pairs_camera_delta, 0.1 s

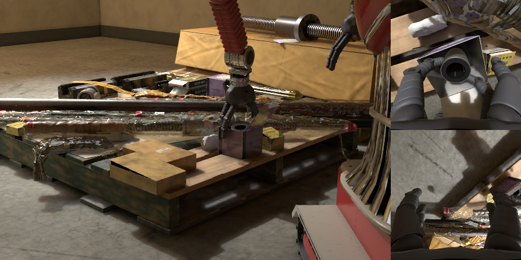R 471 -191 1684, 0 96 27, -100 0 -1, 126, tips 18 -74 147, 18 74 147, -18 74 147, -18 -74 147. L 144 -7 1824, 4 92 40, 88 -23 42, 87, tips 21 74 146, 18 -28 145, -18 -72 146, -18 28 145. Camera 575, 0 -96 -27

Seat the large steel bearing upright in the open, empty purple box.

R: position x=+0 y=+0 z=+0 | L: position x=+0 y=+4 z=+1 rotation rx=+0.1 ry=+0.0 rz=+0.0 grip=-15 thumb thumb_x=+0 thumb_y=+0 thumb_z=+0 index index_x=+1 index_y=+61 index_z=-47 middle middle_x=+0 middle_y=+0 middle_z=+0 ring ring_x=+1 ring_y=-60 ring_z=-46
